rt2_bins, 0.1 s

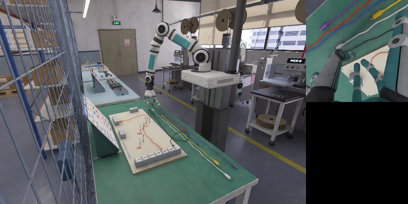R 369 -295 890, 0 1 -100, 100 9 0, 21, tips 0 -19 147, 113 -37 129, 11 15 146, -11 15 146, -113 -36 129. Base. Camera 883 987 1443, -36 -86 -36, -92 40 -4

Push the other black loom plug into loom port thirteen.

0 125 112 125 128 128 130 220 128 128 128 128 128 128 128 128 128 128 128 128 128 128 128 128 128 128
